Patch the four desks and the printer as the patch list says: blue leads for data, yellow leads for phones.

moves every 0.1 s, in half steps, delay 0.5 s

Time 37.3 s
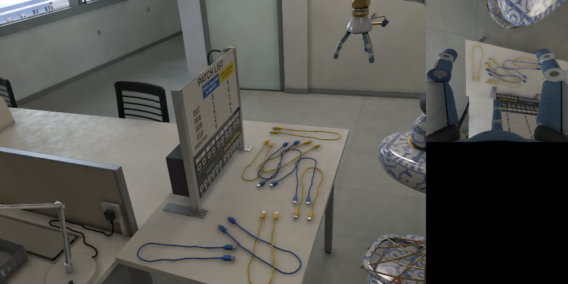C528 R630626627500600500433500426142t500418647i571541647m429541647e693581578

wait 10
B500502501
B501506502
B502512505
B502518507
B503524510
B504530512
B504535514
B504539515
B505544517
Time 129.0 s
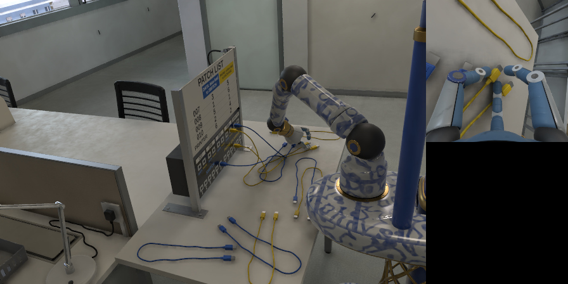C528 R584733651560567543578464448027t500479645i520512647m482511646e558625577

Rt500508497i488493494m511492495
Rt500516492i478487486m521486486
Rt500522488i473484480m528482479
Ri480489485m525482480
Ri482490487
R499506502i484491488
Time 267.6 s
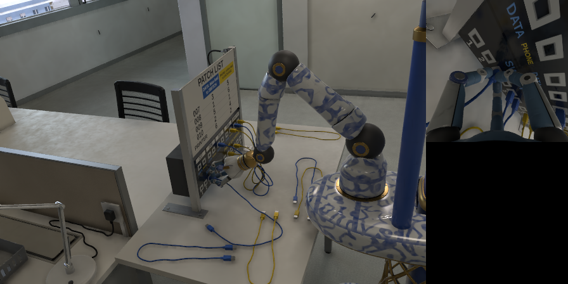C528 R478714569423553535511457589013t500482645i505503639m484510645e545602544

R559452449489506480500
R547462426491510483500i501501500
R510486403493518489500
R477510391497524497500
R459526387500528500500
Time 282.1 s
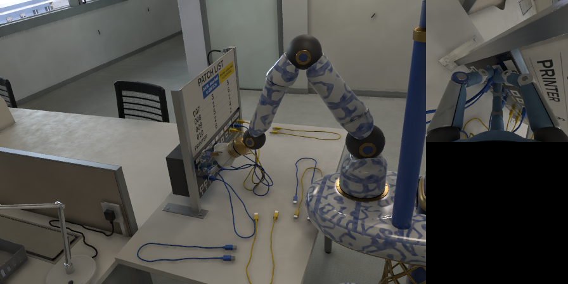C528 R471691555426556538514458590007t500484645i502500638m486509646e556585520

R502504499504496507500t500497502i511506507m498501501
Ri511507507
R500500500i508505505
Rt500499500i505503502
Rt500499500i503502501
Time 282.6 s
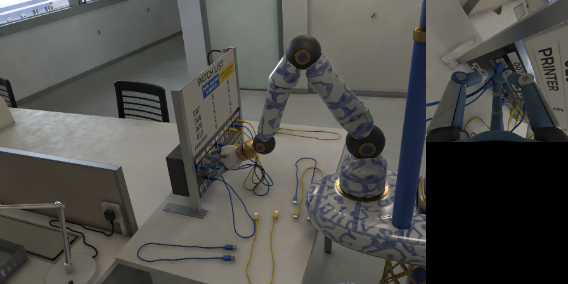C528 R476692553421549538515456588007t500485644i502501638m486508646e556586521

Rt500505500i497498501m504498500
Rt500504500i497498500
Rt500505500i496498500m504498500
Rt500504500i496498500m504497500
Rt500504499i495497498m505497498
Rt500501500i499500500m501499500
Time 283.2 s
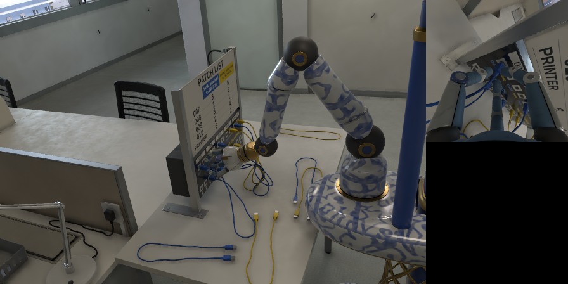C528 R476692553420547537515455588020t500482646i515509646m484509646e554587522

Rt500504498i495497497m505497497
Rt500508496i491495494m510494494
Rt500512494i486492491m515491491
Rt500507497i494496497m509495495
Rt500503499i500500501m504497498
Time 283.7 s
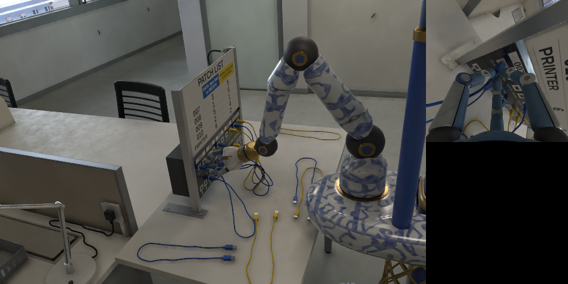C528 R476692553420547537515455588008t500488646i510506646m490506646e554587522

R499500502
R497500503m505497497
R493500502t500504498i499500500
R491500503m505496497
R490500505
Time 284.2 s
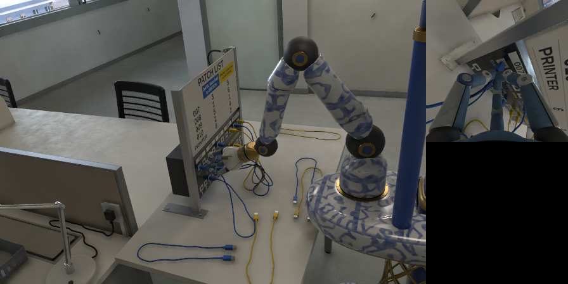C528 R477692553420547537515455588000t500490646i503502642m492505645e554587522

R488500507
R486500506
R486500506t500506498i498498499m507496497
R486500506
Rt500505498i501500500m506497497
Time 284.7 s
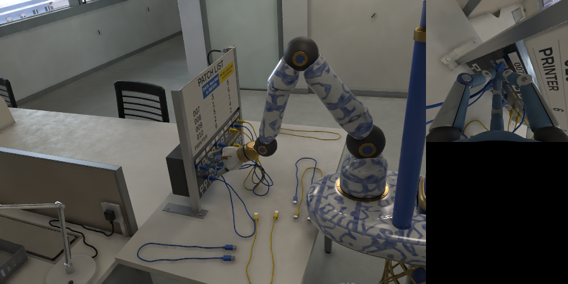C528 R476692553420547537514455588000t500490646i504502643m492505645e554587522

hold
Ri501501501
Rm507496497
Ri500500501
R488502505
